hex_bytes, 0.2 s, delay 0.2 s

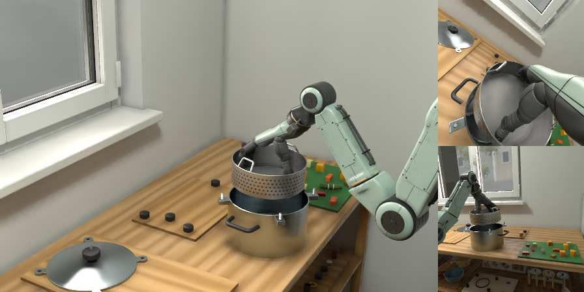R 153 682 1498, 4 100 -4, -78 5 62, 115, tips 18 -13 144, 27 151 131, 5 150 133, -16 151 128. Base. Camera 1662, 1 37 93, 100 -2 0

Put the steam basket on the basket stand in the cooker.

7EF7F290A800800800000800800800800800800800800800800800800800800800
